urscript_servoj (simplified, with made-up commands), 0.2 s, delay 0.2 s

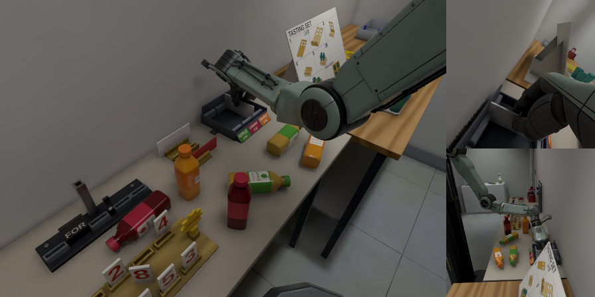R joints 8 23 63 -40 -66 88, 693 -202 62, 23 -4 -97, 15 -99 8, 0, tips 20 48 148, 31 64 150, 9 65 149, -14 52 68. Torso joints 780. Base. Camera 86 388 606, 56 -48 -68, -64 -77 2
servoj([0.1406, 0.3940, 1.1029, -0.6962, -1.1475, 1.5305])
rq_move(255)
set_thumb([0.020, 0.048, 0.148])
set_index([0.031, 0.064, 0.150])
set_middle([0.009, 0.065, 0.149])
set_ring([-0.014, 0.052, 0.068])
set_torso([0.780])
set_base([0.000, 0.000, 0.0000])

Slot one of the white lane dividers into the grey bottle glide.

servoj([0.1412, 0.3944, 1.0795, -0.7017, -1.1251, 1.5506])
set_thumb([0.024, 0.084, 0.130])
set_index([0.027, 0.046, 0.141])
set_middle([0.006, 0.045, 0.139])
